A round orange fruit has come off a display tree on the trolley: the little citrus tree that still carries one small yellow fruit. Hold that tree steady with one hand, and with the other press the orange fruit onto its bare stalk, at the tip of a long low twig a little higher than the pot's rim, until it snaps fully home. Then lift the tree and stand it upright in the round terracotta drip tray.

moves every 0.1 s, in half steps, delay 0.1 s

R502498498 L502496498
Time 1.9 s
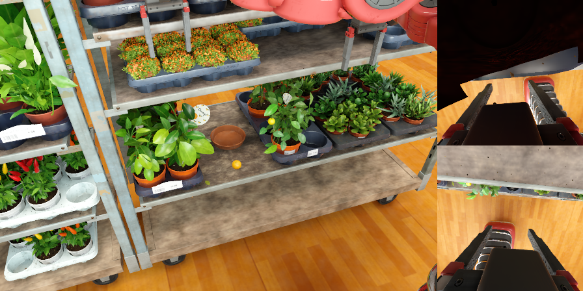C539 R598616481500600500595500530080e597553432 L469589455500600500595500531080e491514410

L502496498
Re503502505 Le503520505
hold
Le507542509
Le512542512
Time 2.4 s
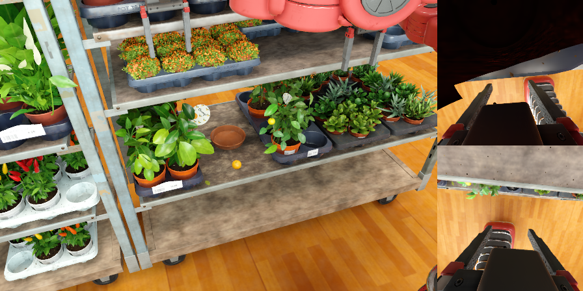C539 R597616481500600500595500531080e597554432 L469589455500600500595500531080e491516410

Le515546517
R503500496500500500460 L503500496500500500474e518540515
R502498498502498502460e500510500 L505506495502500502500e519536507
R504498501507496505460e499514494 L505510495508500503500e520532491
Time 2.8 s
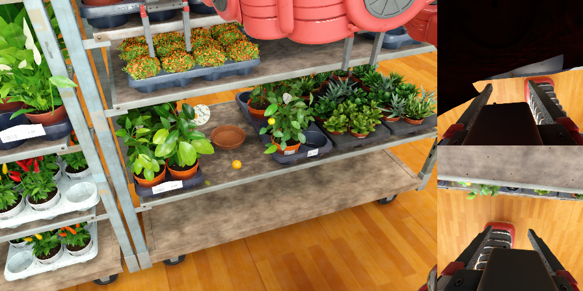C539 R598616481501600500595499531078e597553432 L469589455500600500595500530080e493522412

R504500503511494508460 L506510503515504507500e534546491
R506500503512492510461e501518482 L505510507519504507500e556564503
R508500503514492511500 L508514499521502506500e575576514
R509500506514490511500 L511522494519498505500e581574524
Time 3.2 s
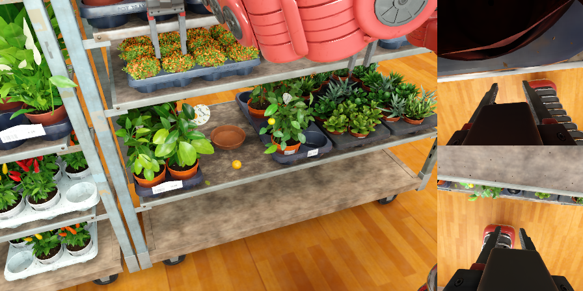C539 R598616481496600505594502534036e596554430 L469591456497600508596500528054e498529411

R507500507516490513500e505520481 L512530486520498503500e585570524
R509500510522486516500e512528474 L517538485525500506500e595570524
R510500512529484521500e518530466 L519548481533500508500e603574515
R512500514535480524500e525534462 L522556479541502511500e601580503
